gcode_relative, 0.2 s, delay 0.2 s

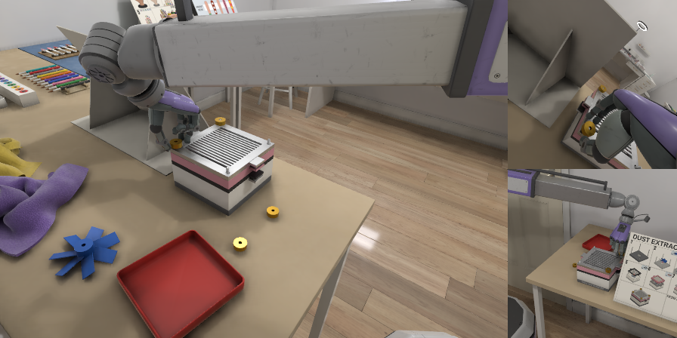R 808 113 879, 0 0 -100, -9 -100 0, 31, tips 15 25 122, 24 70 123, 6 70 122, -9 31 77, -18 33 68. Base. Camera 391 517 1216, 40 -71 -58, -85 -52 5

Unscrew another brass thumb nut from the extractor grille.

G91 G1 X-0.2 Y-0.4 Z-0.3 A0.0 B0.0 C0.0 S22.5
M100 (thumb) 0.0 3.0 0.0
M100 (index) 0.1 -4.7 0.0
M100 (middle) 0.0 -3.5 0.0
